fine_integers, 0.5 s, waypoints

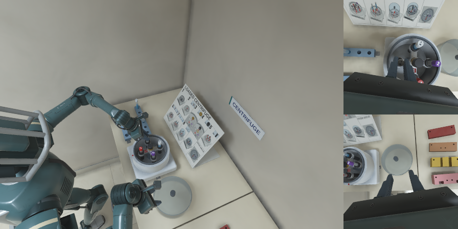R 409 -263 250, 50 0 -87, -1 -100 0, 43. L 534 64 173, 47 -16 -87, -32 -95 0, 16. Base. Camera 300 -518 1050, 37 55 -75, 85 -52 3
40937,-26288,24994,-30344,123,-8115,4292,53379,6396,17263,29175,-4831,7755,1607,0,0,0

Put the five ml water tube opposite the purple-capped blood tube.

41226,-26180,24694,-30343,124,-8116,4292,53393,6371,16917,29210,-4721,7775,3607,24,6,1
